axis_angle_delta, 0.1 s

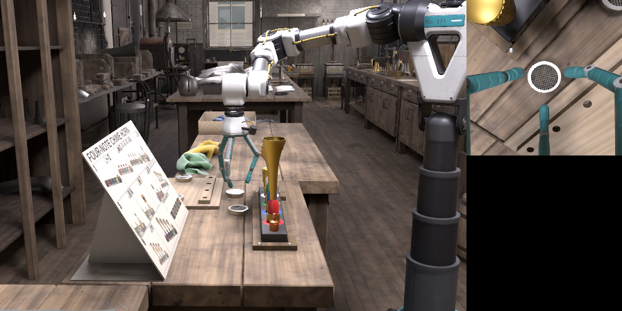R 458 -456 50, -1 0 -100, 82 -57 0, 64, tips 0 -39 199, 34 19 200, -33 19 200. Base. Camera 1578 600 471, -71 -67 -22, -69 73 -1

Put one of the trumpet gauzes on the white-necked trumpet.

position: -0.1 0.1 -0.6; rotation: 0.62 -0.64 -0.46 0.2; gripper: 6.5; thumb: 0.0 0.0 0.0; index: 0.0 0.1 0.0; middle: -0.1 0.0 0.0
base: 0.0 0.0 0.0
